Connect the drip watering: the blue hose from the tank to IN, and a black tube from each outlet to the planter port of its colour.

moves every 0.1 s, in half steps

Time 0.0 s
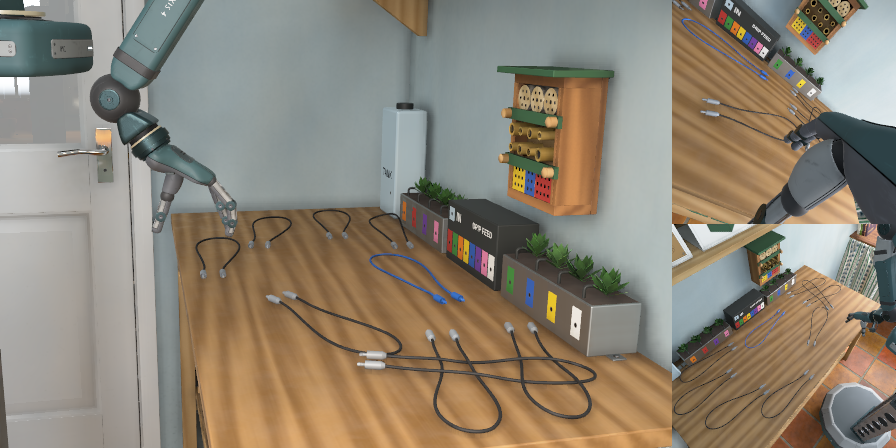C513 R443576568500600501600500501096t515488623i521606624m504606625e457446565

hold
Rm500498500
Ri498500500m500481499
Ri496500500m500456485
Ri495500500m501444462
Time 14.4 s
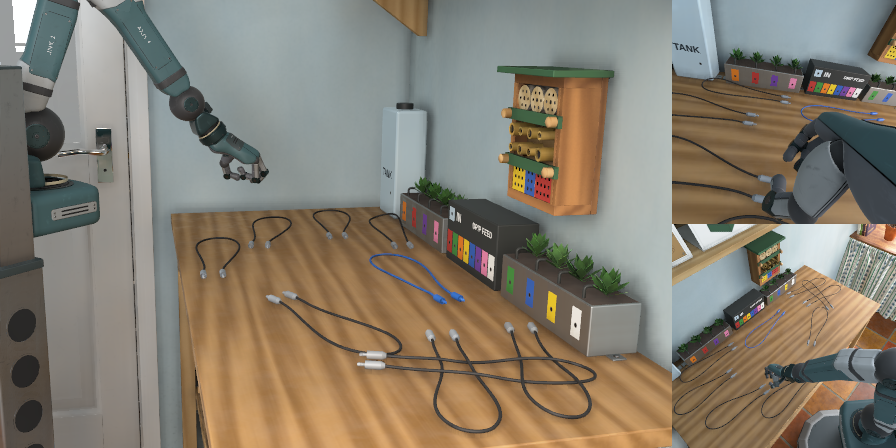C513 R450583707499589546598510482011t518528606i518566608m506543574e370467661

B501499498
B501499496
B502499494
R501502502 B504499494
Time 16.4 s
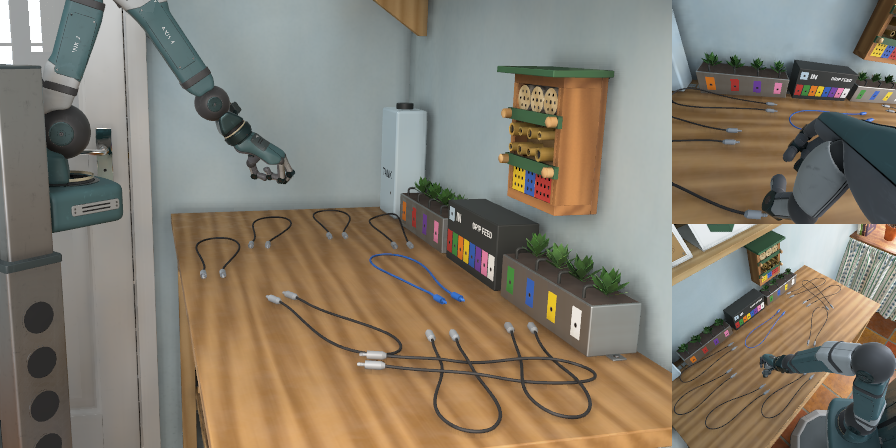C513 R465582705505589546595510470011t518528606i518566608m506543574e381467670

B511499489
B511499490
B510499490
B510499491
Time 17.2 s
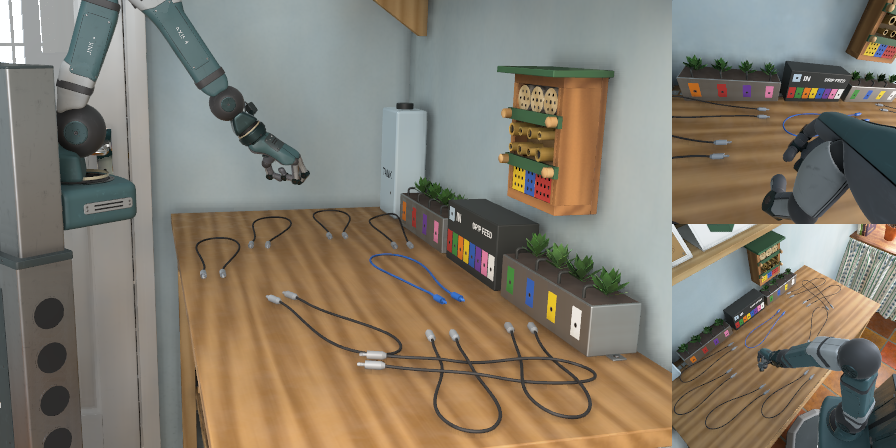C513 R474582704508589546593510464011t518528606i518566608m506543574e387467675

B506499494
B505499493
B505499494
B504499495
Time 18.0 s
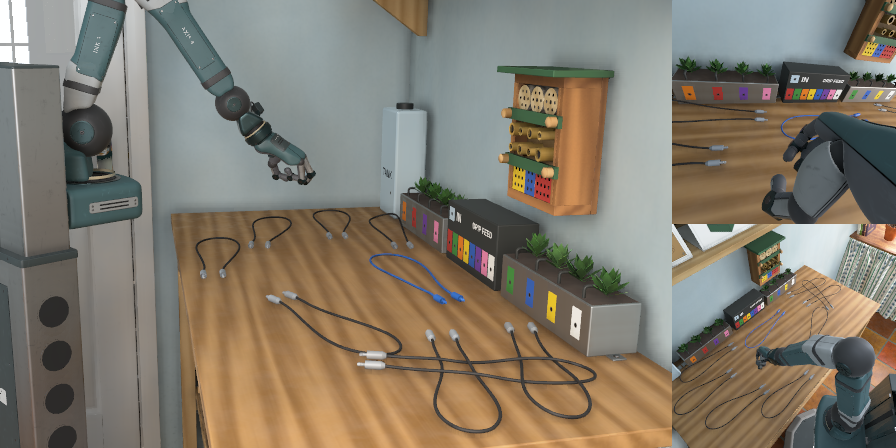C513 R477582704509589546592510462011t518528606i518566608m506543574e390467676

B500500500
hold
hold
hold
hold
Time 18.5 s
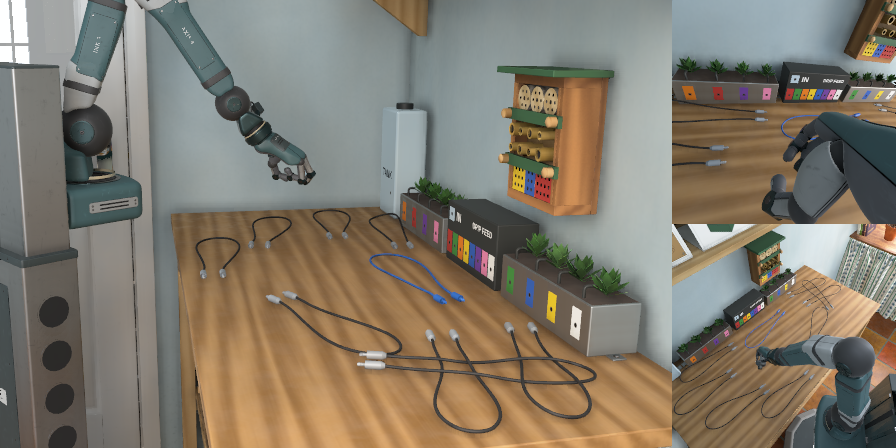C513 R477582704509589546592510462011t518528606i518566608m506543574e390467676

hold
hold
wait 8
R503502500499498498500t500499500i500501500
R524506502490488497500t499496500i499504500
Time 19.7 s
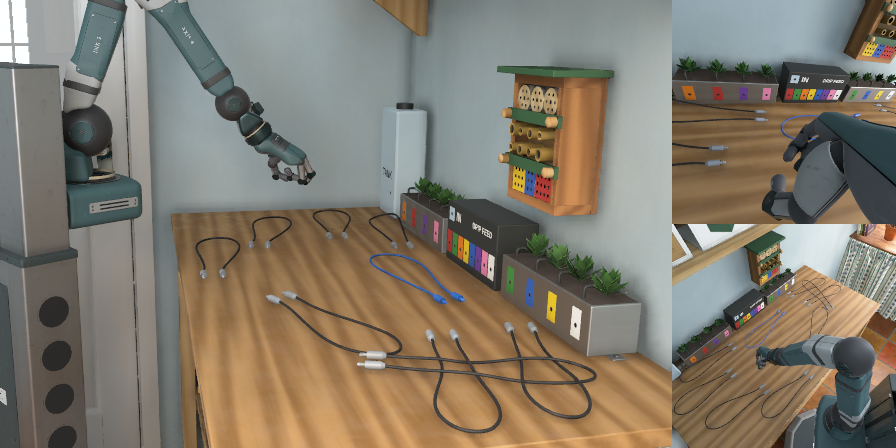C513 R477583704509589545592509463011t518528606i518566608m506543574e390467676

R549514507480476492500
R574522511470464489500
R590526512463454487500t500499500i500501500
R597528512457450484500
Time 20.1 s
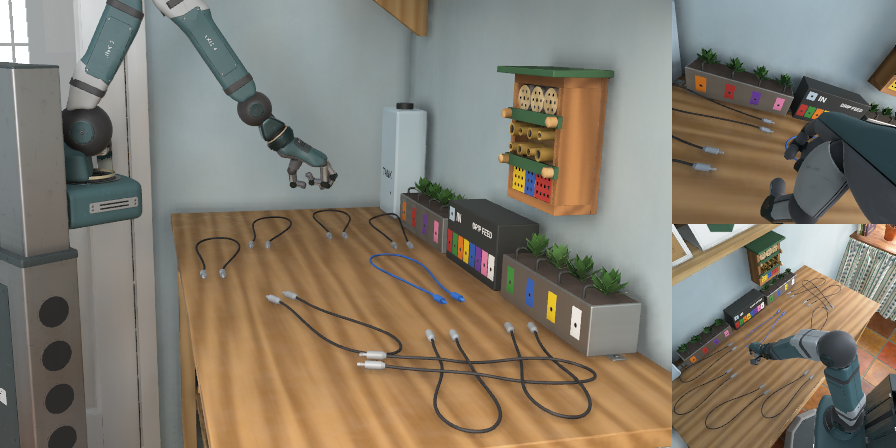C513 R489586705507594532598500480017t517525606i517569608m506543574e403471679

R600528512456448483500
R601530514456448483500
R601530514456448483500
R601530514454448481500
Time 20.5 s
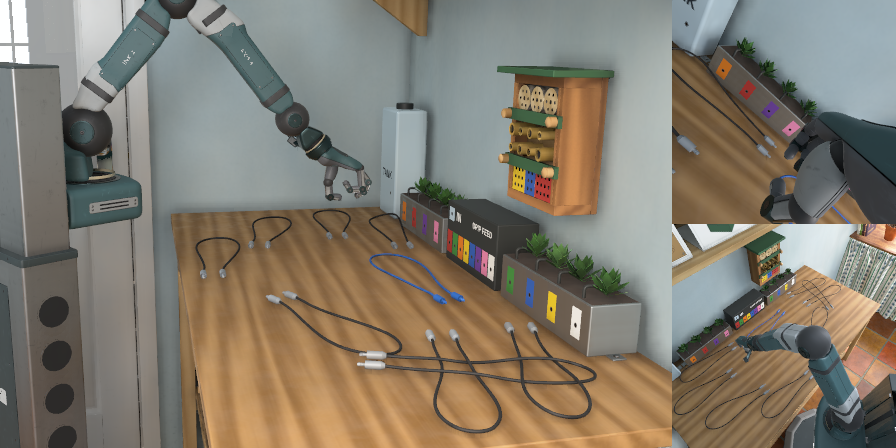C513 R512593707512599500596488525017t517525606i517569608m506543574e419481683

R599530515456450483500
R595532513456452483500
R591536513458456483500
R580540512465464486500
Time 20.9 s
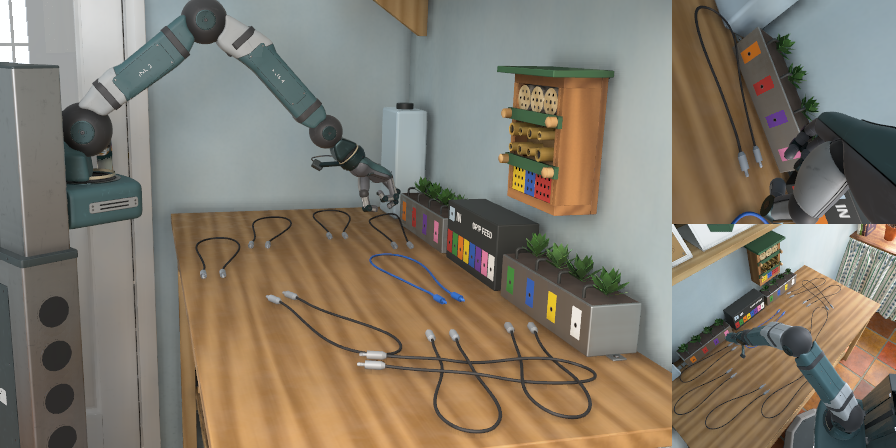C513 R530599709525594478583491556017t517525606i517569608m506543574e432494687

R570544511472470488500
R557548508479478491500
R549550507484484492500
R539546506488488494500
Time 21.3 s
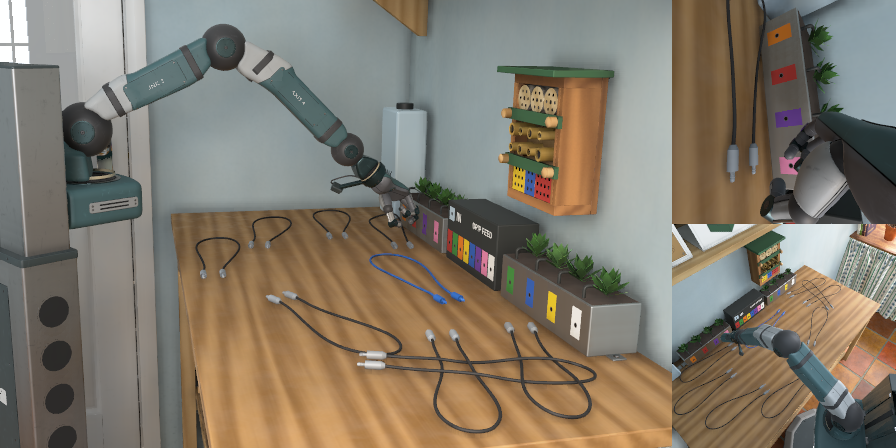C513 R546609710538586466569498573017t517525606i517569608m506543574e441508689

R531538505491490494500
R517522503
R506508501499498498500
hold
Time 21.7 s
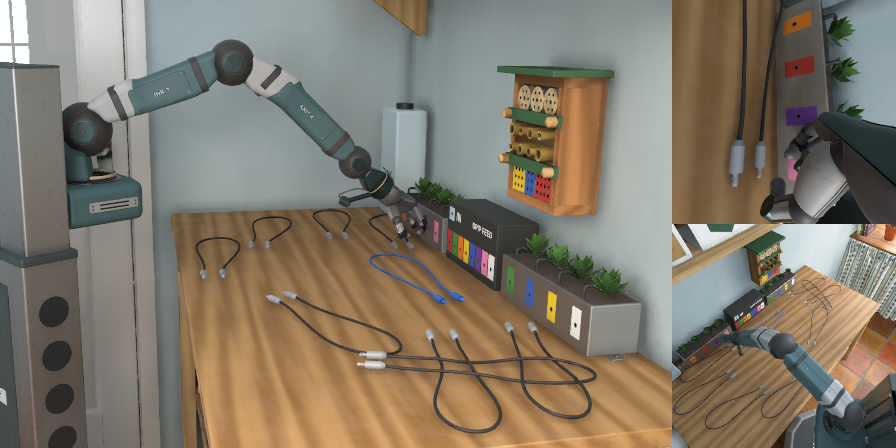C513 R550615711541584464565500576017t517525606i517569608m506543574e445514690

hold
R495516506
R493530510500498500500
R494538509
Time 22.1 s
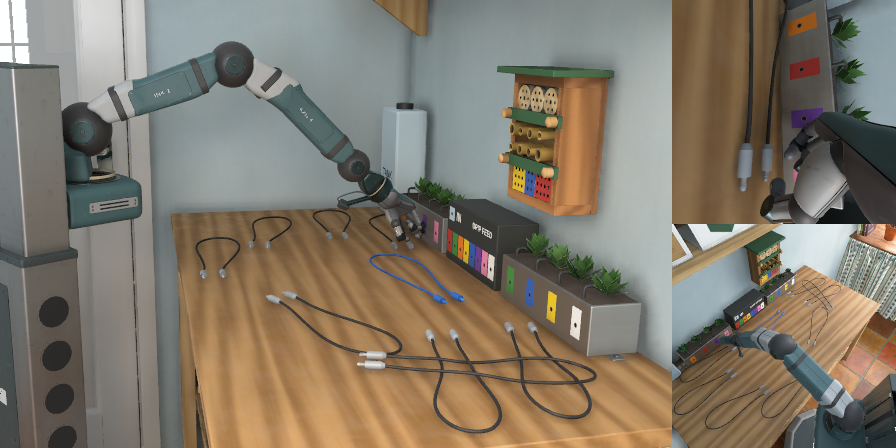C513 R549618712541584465565500576017t517525606i517569608m506543574e445516690

R497532507
R500518503
R498506501
hold
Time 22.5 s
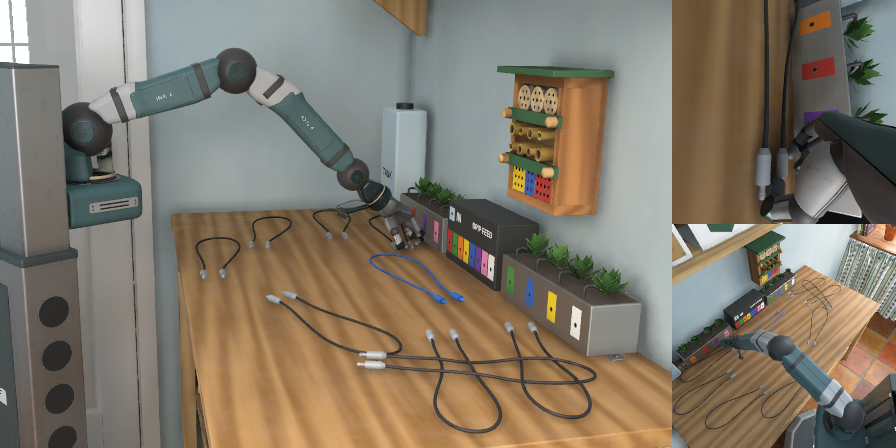C513 R549622713542584465565500576017t517525606i517569608m506543574e446518691

hold
Rt501505500i501495500
hold
hold
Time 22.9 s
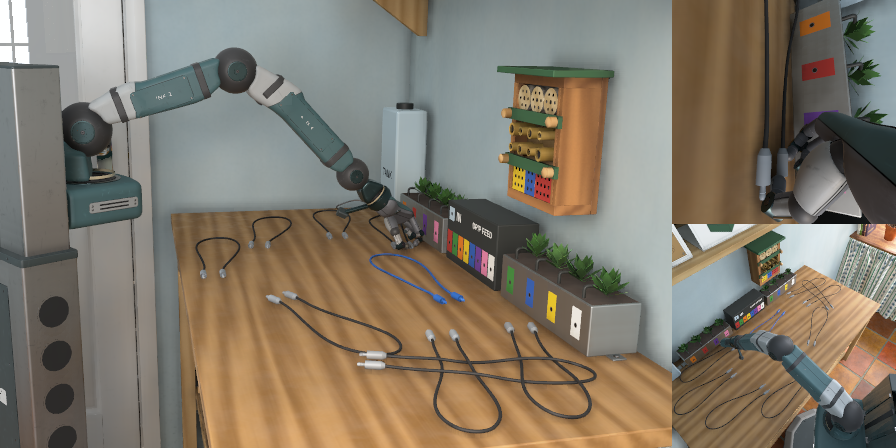C513 R549622713542584465565500576011t518528606i518566608m506543574e446518691

Rt500502500i500495500
Rt500501500i500495500
Rt500501500i500495500
Rt500503500i501495500
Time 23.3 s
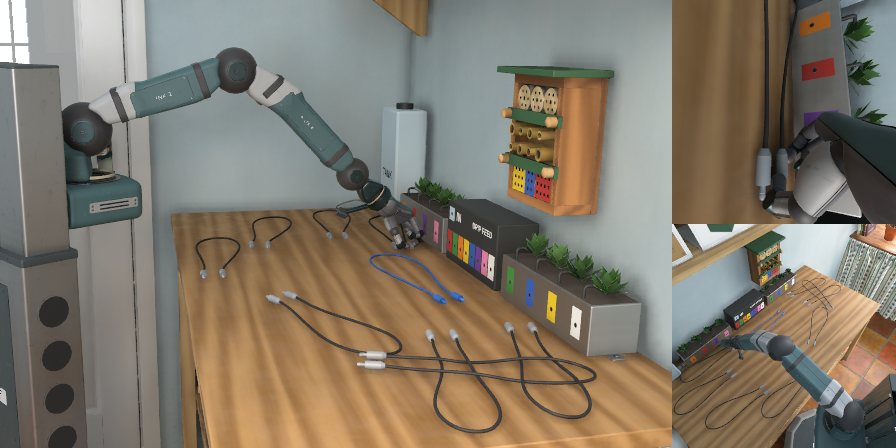C513 R549622713542584465565500576008t518530606i518561608m506543574e446518691

Rt500500499i500499499
Rt500503498i501497498m500500498
Rt501506496i501494496m500500497
R497498500t501504498i501497498m500500497
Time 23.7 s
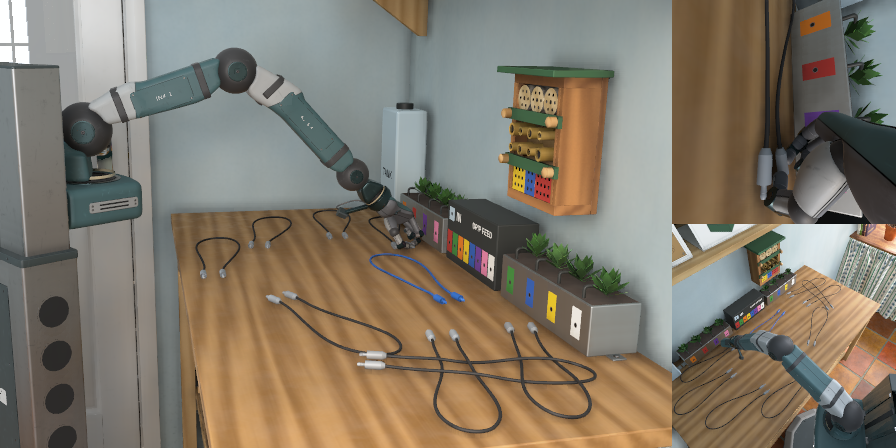C513 R549622713541584465565500576003t518533605i519558606m506543572e446518691

R484482494t500502500i500498500m500500497
R466466490501502502500t500502500m500500497
R447462484507510507500i500498501m500500497
R434466481515520514500i500497499m500500497
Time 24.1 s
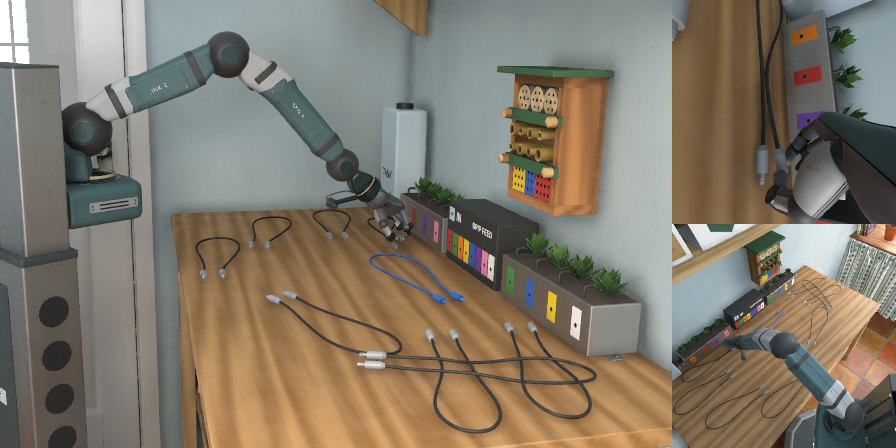C513 R540616710537586466568499573002t518534606i518559607m506543568e442510690

R425480475525532521500t500503499i501495499m500500497
R420492474531542527500i501495498m500500497
R413500471535548529500t500505498i501495498m500500497
R410500471537552525500t501506497i501494497
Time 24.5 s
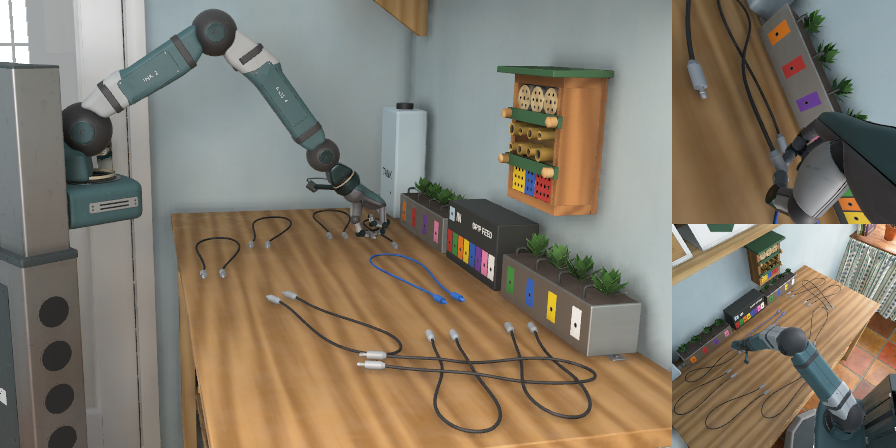C513 R525615706516596478585498553002t518534606i519557607m507543565e436498687

R409500469536554519500t501507496m500501498
R406500469536554516500i501494497
R405500470537554510500t501509496i501492497
R405500470537554508500m500501499
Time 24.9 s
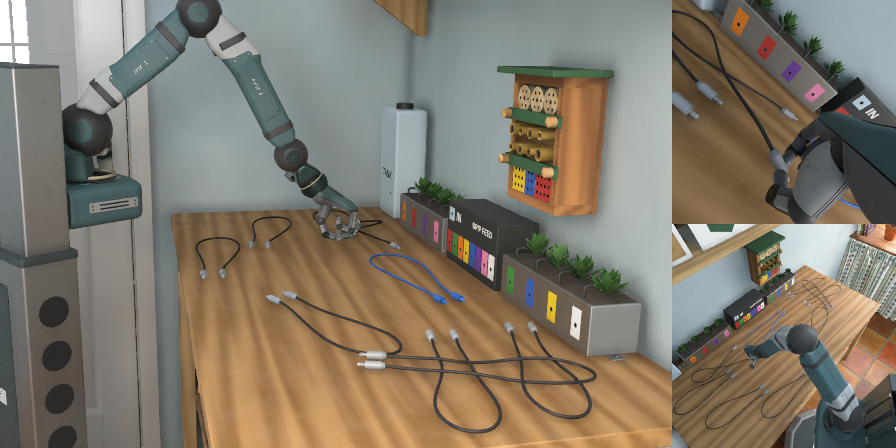C513 R502615700501600505599498512002t518534606i519557607m507544563e429489683

R406502472538554502500
R406502472539552499500
R409502472541552495500
R414502473540548491500
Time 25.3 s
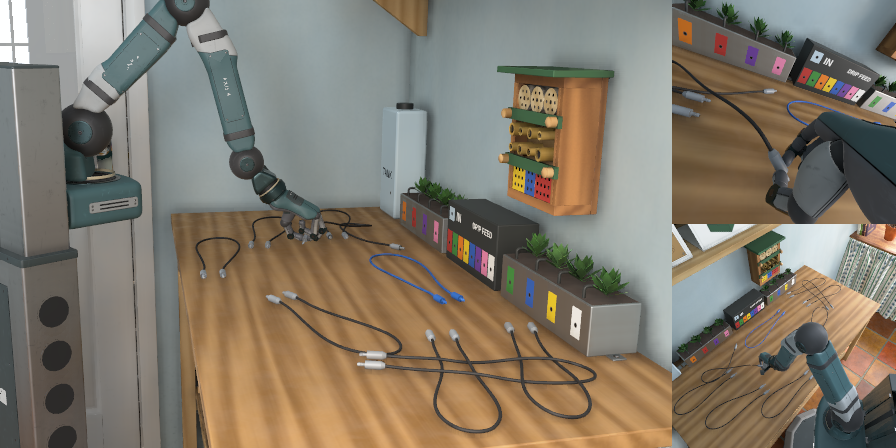C513 R483615696510594532596499474002t518534607i518557608m506545563e423483680

R426514479536540492500
R444528484529530492500
R471540491516518496500t501507496i501494497
R490540497t501505497i501496498
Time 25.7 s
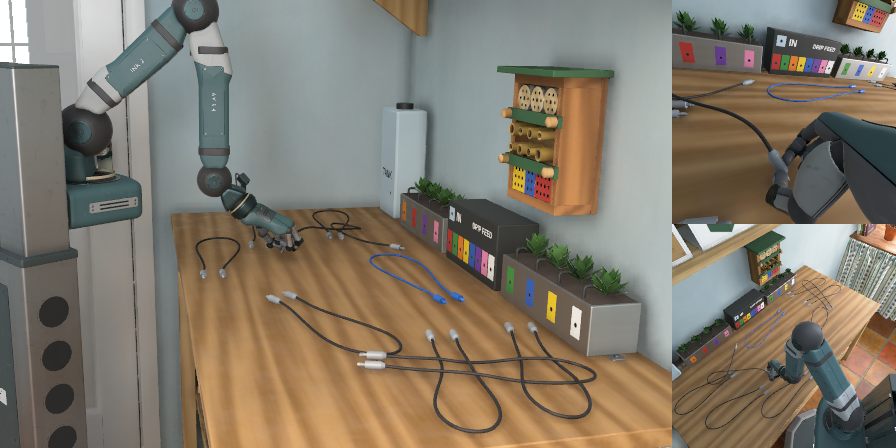C513 R474621693522587544590500456002t518534606i518557608m506545562e427488679

R500526500t501504498i501497499
Rm500500501
hold
R500504500t500505498i501496498
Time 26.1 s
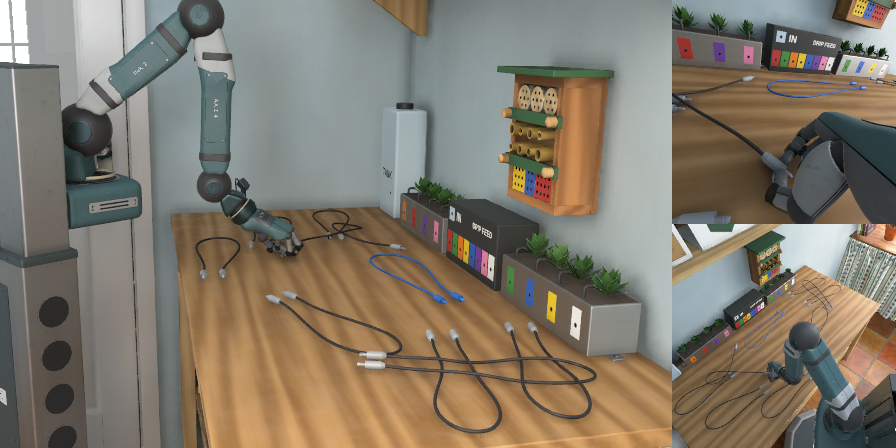C513 R474622693522587544590500456002t519534606i519557608m506545563e430490679

Rt500504498i500496498
Rt500501500i500499500
Rt500499500i500501500
Rt500496501i500503500
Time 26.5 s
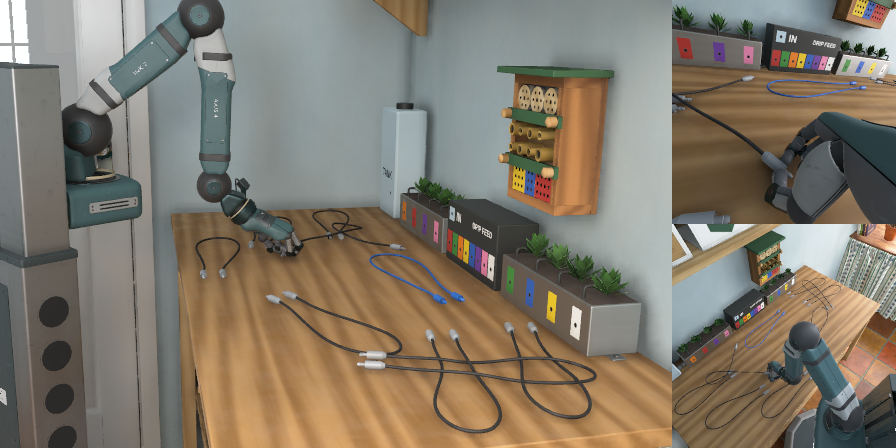C513 R474622693522587544590500456003t519534606i519558608m506545563e430490679

Rt500494501i500505500
Rt498483500i498519499m500499504
Rt497483501i497520499m500498507
Rt495485501i497515500m500498508
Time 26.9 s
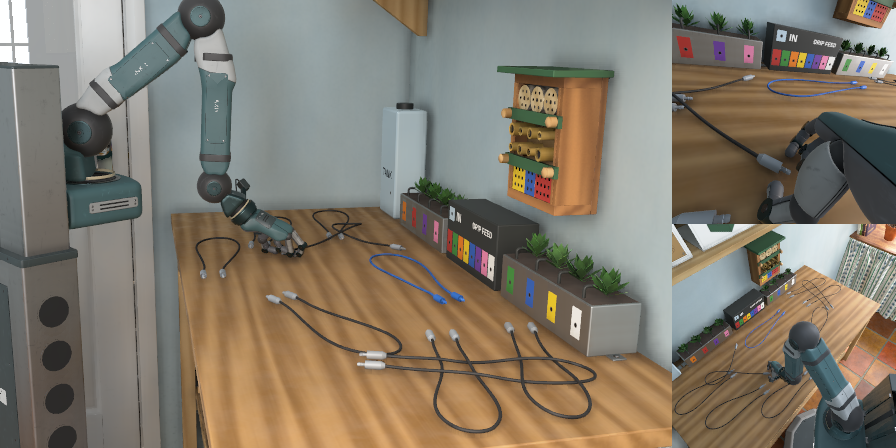C513 R474623693522587544590500456026t518518607i517576607m506543568e430491679

Rt497489500m500500506
Rt497492500m500500504
R498500501
R498488501m500500502
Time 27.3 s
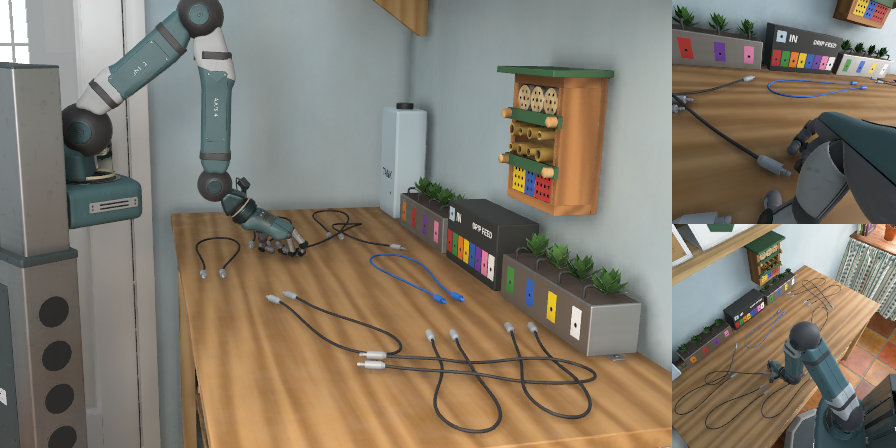C513 R474622694521587544590501456035t515511608i516578608m506543573e430490679

R499472498t498497499
R500458497t500502499
R500452500t501504499
R500458500t502504499
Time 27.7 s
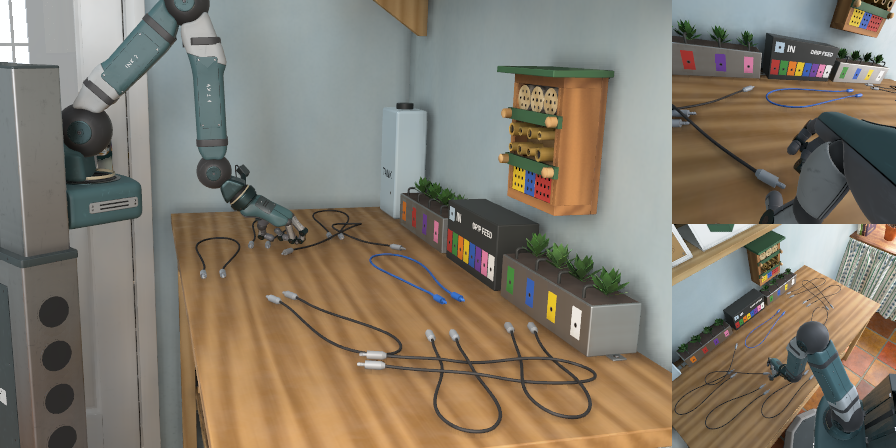C513 R474615693522587544590500456033t514513608i516578608m506543574e423483678

R500468500
R500482500
R501492502t500501500
hold
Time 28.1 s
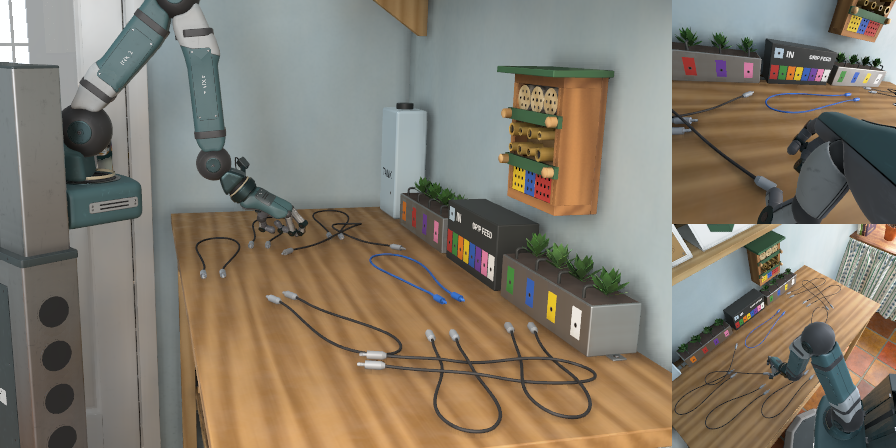C513 R474610693522587544590500456031t516515607i516578608m506543574e418480678

hold
R501486502491492504500t501504499i501494500
R503472505481480511500t502511499i502488500
R505462506471468518500i502488500
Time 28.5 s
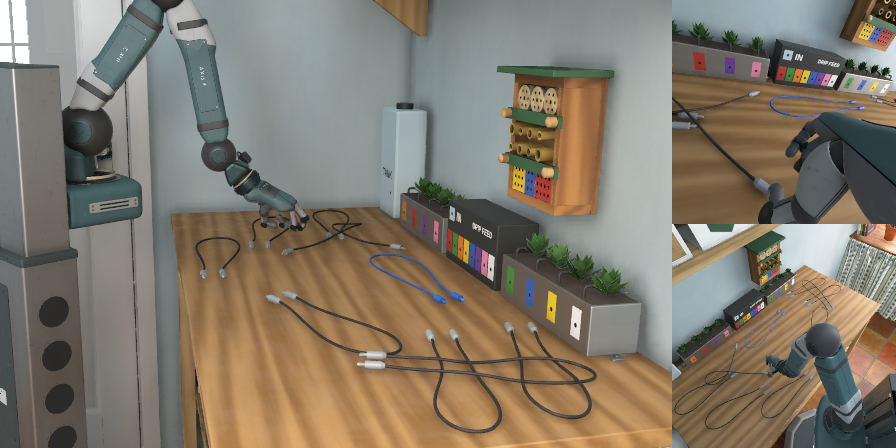C513 R474607694513592538593501464021t517521607i517571608m506543574e414477678

R503464508463458524500t501504500i500500499
R507470510458444528500t500502499i500499499m500500498
R507476510456434531500t500504500i500497500m499500500
R507482513456428534500t499496500i500496500
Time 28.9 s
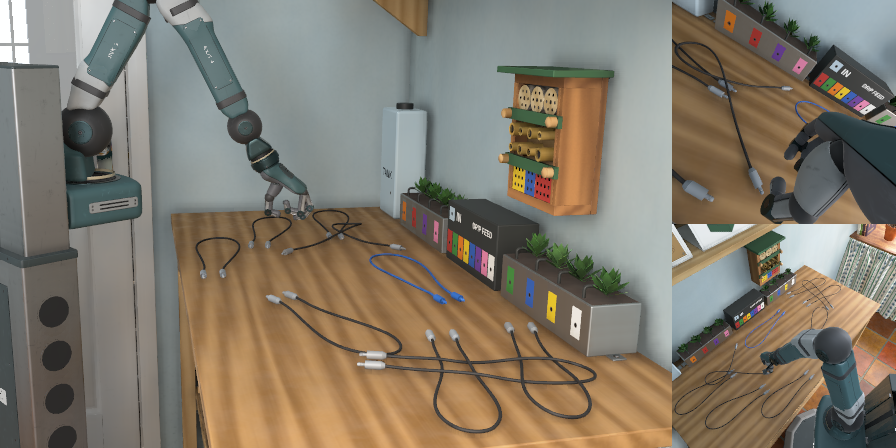C513 R474601694484598507599516503014t517527606i517567607m506543573e405472678

R504488512460420536500t500501499i501492498m500500498
R504494512464416538500t500501500i500499500m500500501
R504496512469414539500t500505499i500497499m501500499
R504498512475414540500t501503500i500501501m500500502
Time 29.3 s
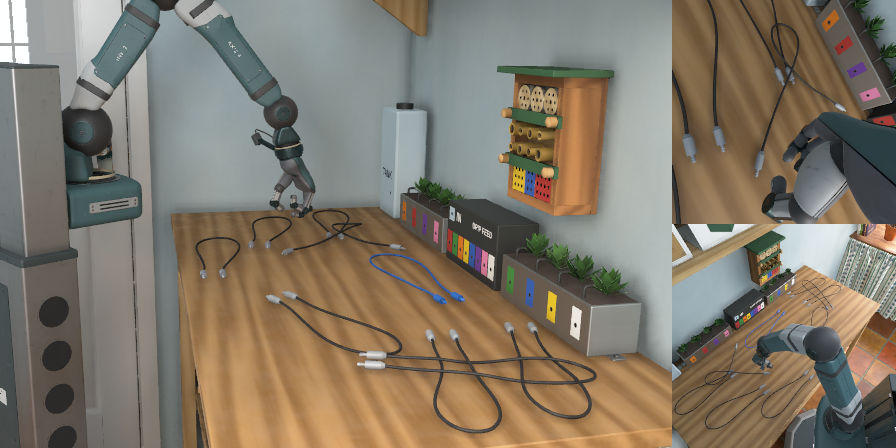C513 R474599695466588467573546549011t517528606i518564607m506543573e411476681

R503502510482412540500t500501500i500498500
R503504510488412541500t501504499i501495499m500500498
R503506510493412542500t500501500i500499500m500501500
R501506509498416541500i499502501
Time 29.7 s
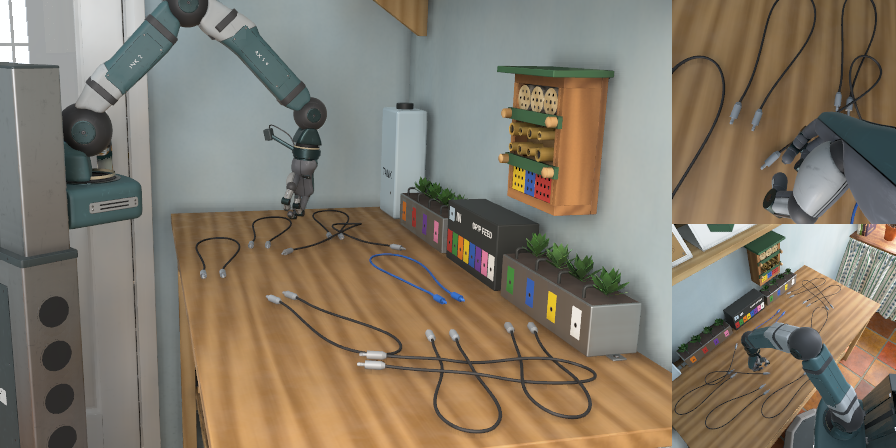C513 R475600696472575440516565574007t517530605i518561607m506543573e422484686

R500506507502418543500t500499501i499504501m500500502
R500508510507420544500
R500510510511424546500
R501510509515430546500
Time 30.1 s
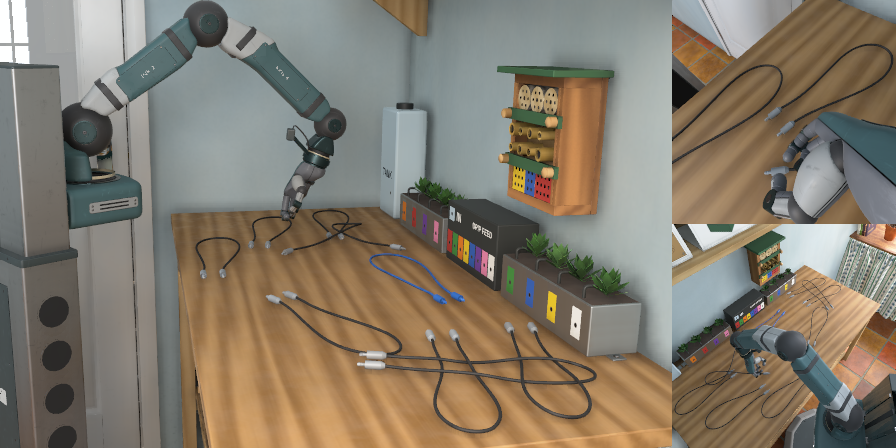C513 R476601698486572432454556569010t517530606i518565608m506543574e431494692

R501512509518434546500
R503516510520438545500
R502522513523444545500
R503532515523450542500
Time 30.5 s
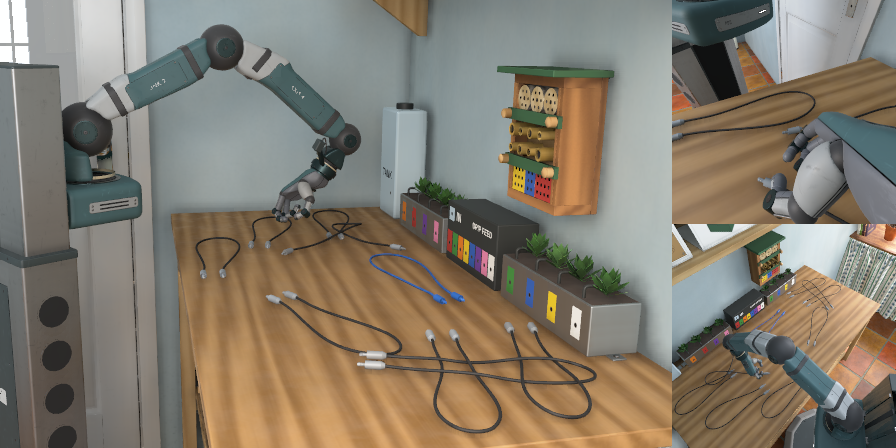C513 R476605700490578439415525546010t517530606i518565608m506543574e438506696

R504544519522456538500
R504548519519464530500
R506546518516474523500
R503528510509486513500
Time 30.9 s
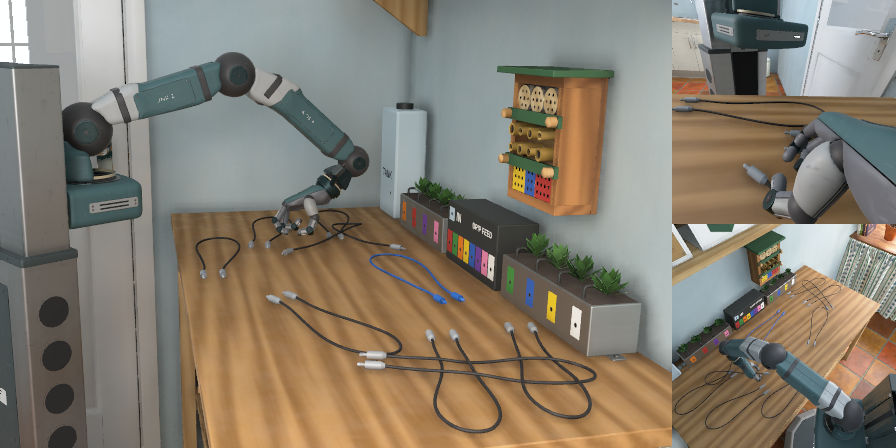C513 R477615704486584447404501526010t517530606i518565608m506543574e444521700

R501512504
hold
hold
R499502496494506502500
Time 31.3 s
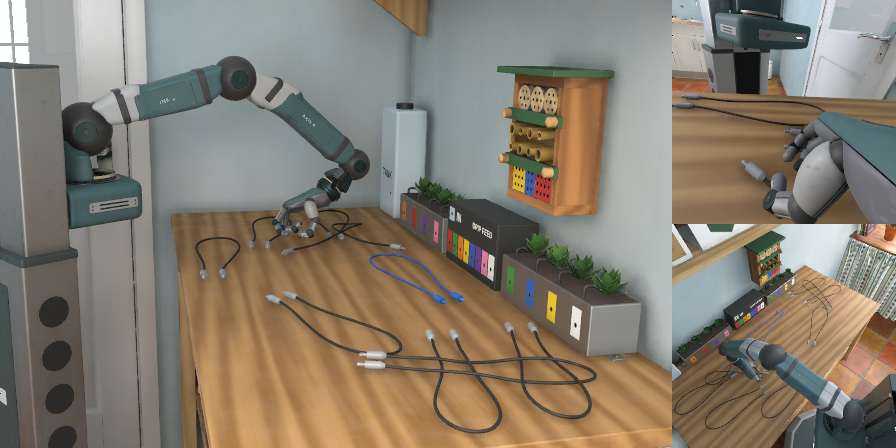C513 R477615704486584447403500526010t517530606i518565608m506543574e445523701

R497506490488510504500
R498510487485512506500
R498508487485512506500
R497510485485512506500
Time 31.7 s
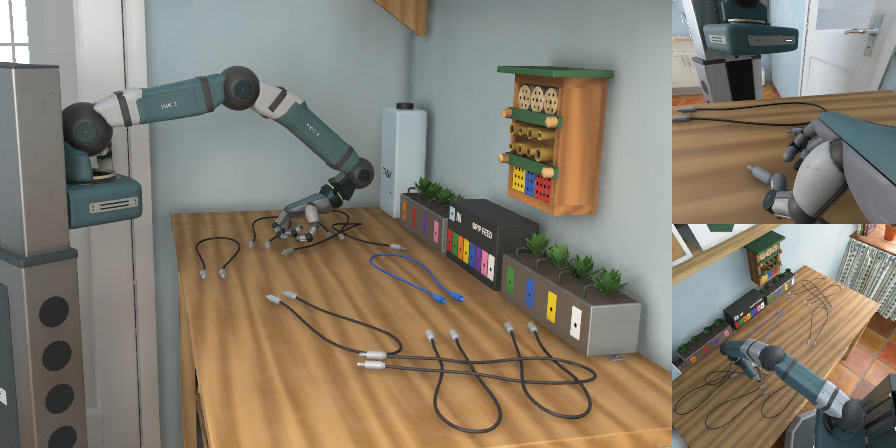C513 R477616702478578441406499533010t517530606i518565608m506543574e447528700

R497510485485512506500
R498510487485512506500
R496510488485512506500
R496510488485512506500
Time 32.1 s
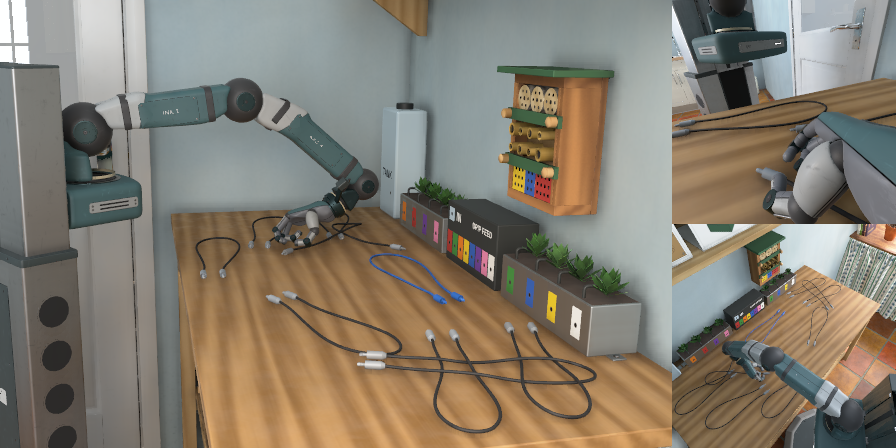C513 R475618698468569434410499543010t517530606i518565608m506543574e449535699

R496514488485510506500
R497522490488508504500
R498528494492506503500
R499520498
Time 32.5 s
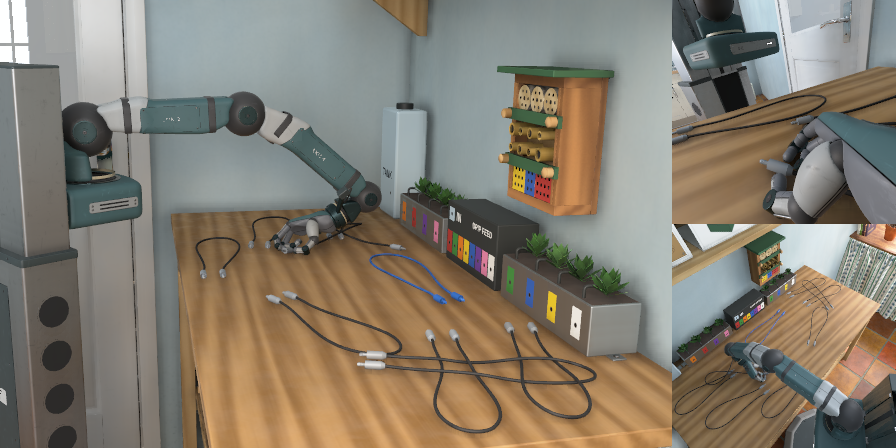C513 R475622696463562431412500547010t517530606i518565608m506543574e450542698

hold
hold
Rt500505500i500495500
hold
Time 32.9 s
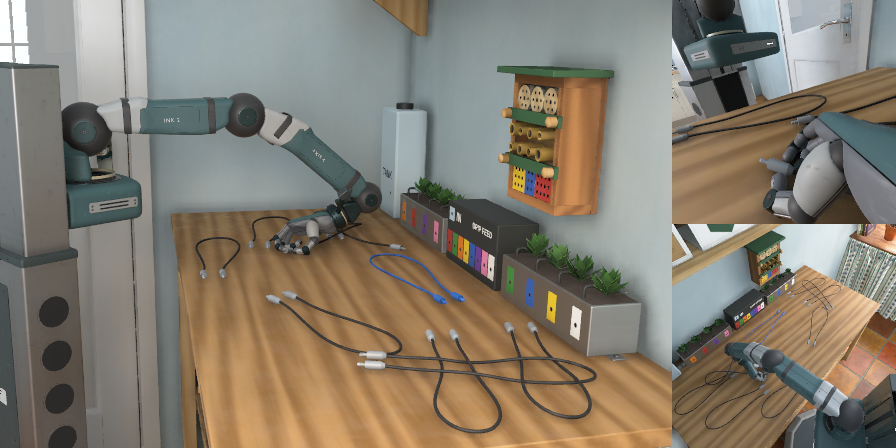C513 R475622696463563432412499547007t517531606i518563608m506543574e450543698

hold
Ri501495500
Ri501495500
Rt500496500i500497500
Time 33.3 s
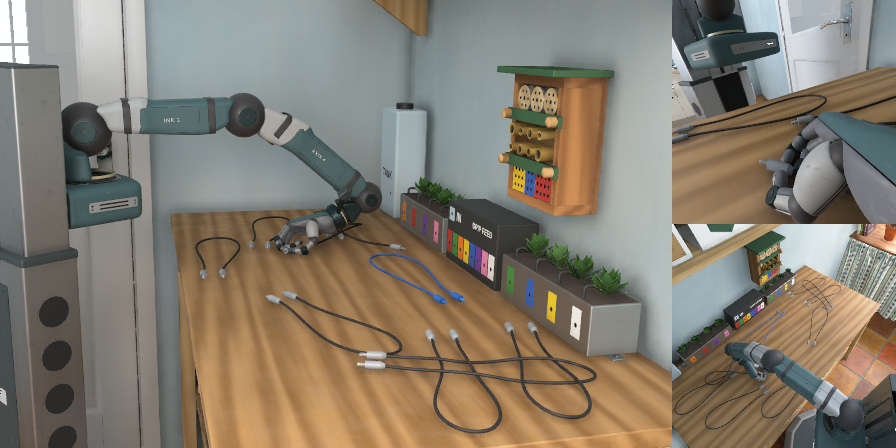C513 R475622696463563432412499547002t517534607i518559608m506543574e450543698

Rt500500499i500498499m500500499
Rt500503498i500497498m500500497
R497506500m500500497
R488506487498504504500m500500497
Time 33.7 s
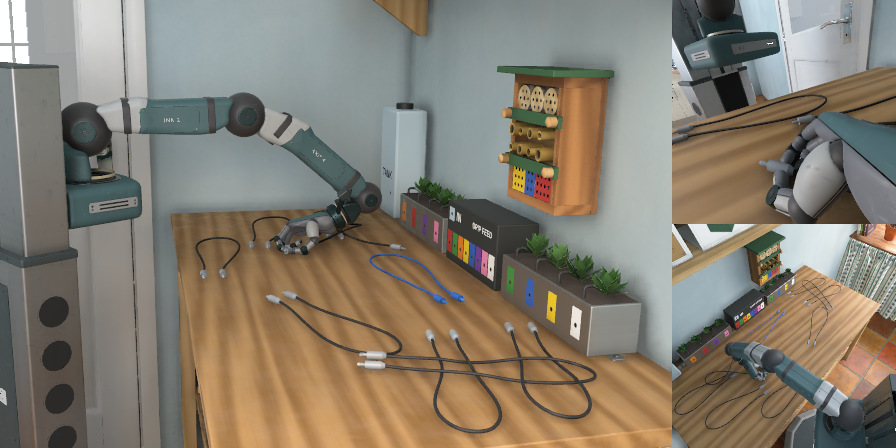C513 R475622696463563432412499547002t517534606i518558607m506544572e450543697

R480504472496506508500m500500497
R477504468494508509500m500500497
R477504472496506508500m500500497
R484504484
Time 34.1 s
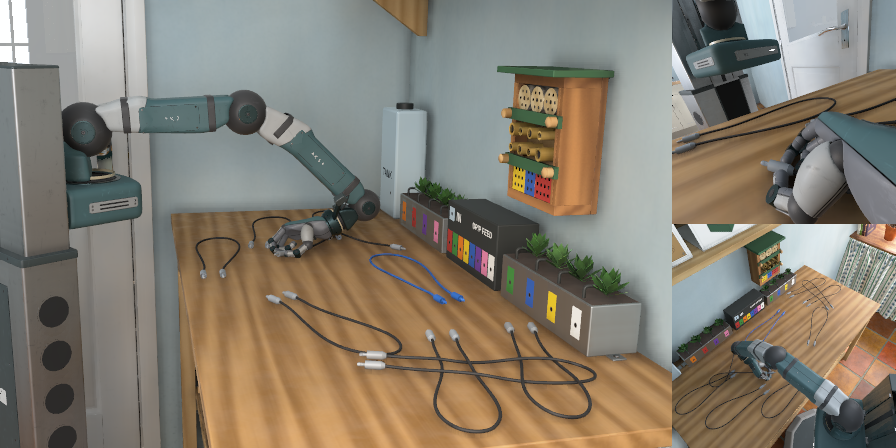C513 R471622689456559433414495552002t518534606i518558607m506544569e451541694

hold
R497502500498500501500
hold
hold
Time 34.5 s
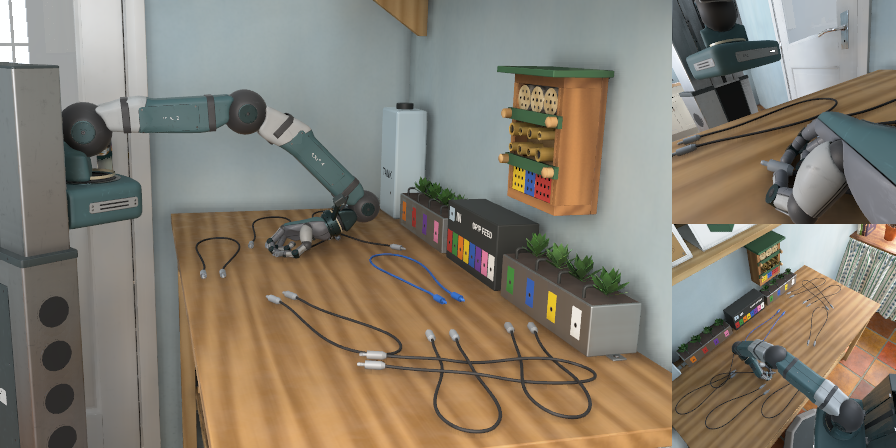C513 R470622689455559432415495552002t518534606i518558607m506544568e451541693

Rt500505498i501495498
Rt501513493i502487493
Rt503522487i505480487m500500498
Rt504526483i504476482m500500497
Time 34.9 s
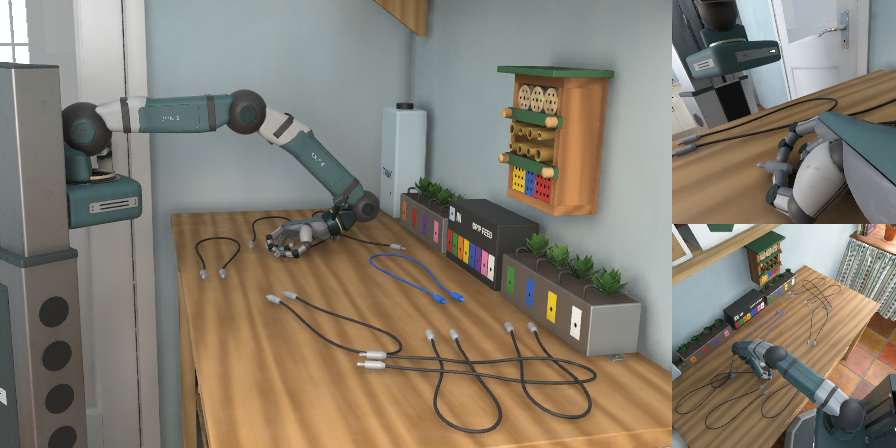C513 R470622689455559432415495552002t518534606i524557608m506545568e451541693

Rt504527482i500477482
R501500502i504476480m500500497
R506478501496502498500i506475480
R512454499489508491500t504527481i506475479m501500497
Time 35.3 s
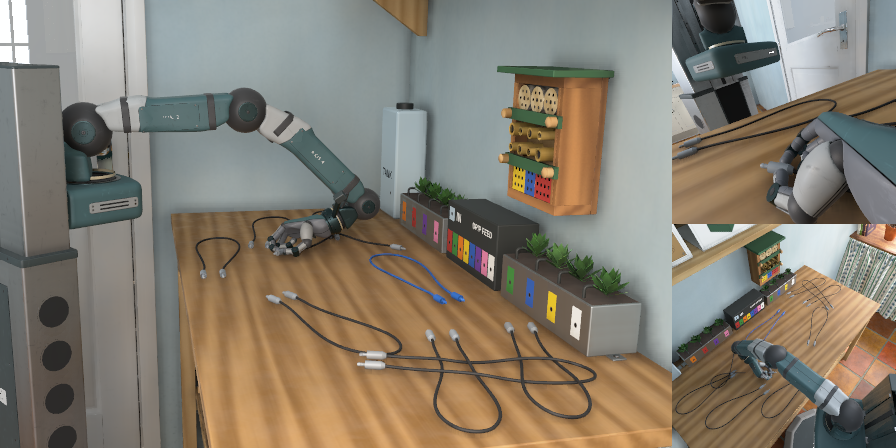C513 R471619689455558432415497553001t518535606i518557609m506545564e451540693

R532438497470522475500t504525482i506475480
R553440494452538461500t503522486i505478483m500501498
R566446492443552452500t502518489i504481487m500501498
R567452494442558450500t502517490i504482487
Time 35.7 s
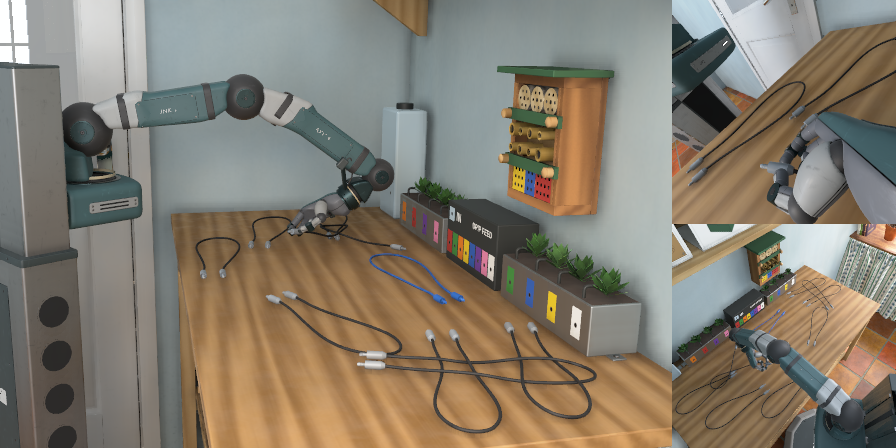C513 R480608688451549428434533567001t517536606i518557609m506546562e451532690

R564462493443564452500t503520488i505480485
R561474493447568454500t503522486i505478483m500499501
R560486491450572455500t504524483i506476480
R559492492454574457500t505527481i507474478
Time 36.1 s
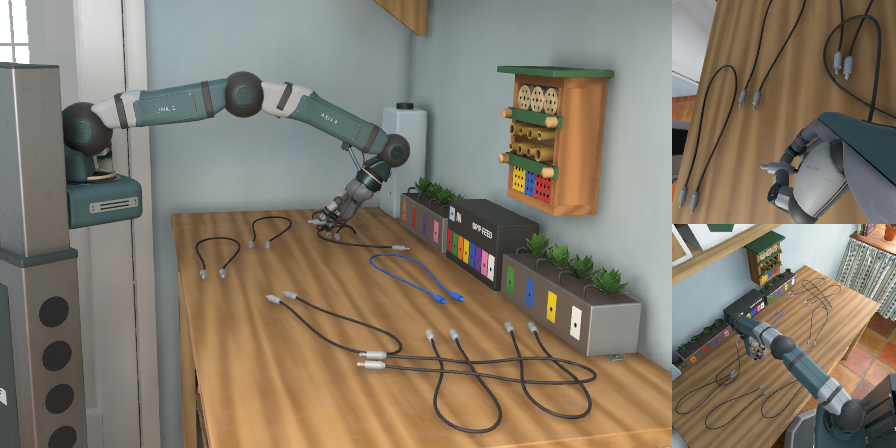C513 R494602686431542441493577563001t517536606i518558609m507545562e451531685

R556500492458576459500
R554504493462580458500
R553506491465582458500
R553504491471584459500
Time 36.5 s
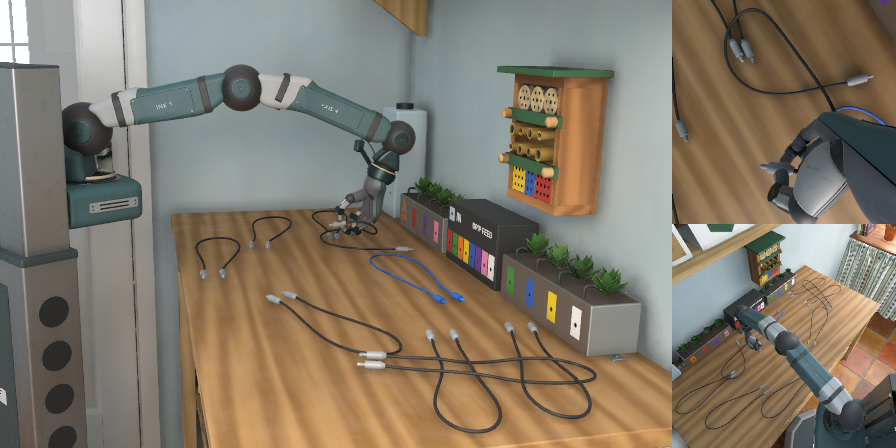C513 R505603686419552474545585529000t517536606i518558610m507545562e451527680

R551506493475586461500
R550506491480588462500
R549506492485590462500
R549506492489590461500
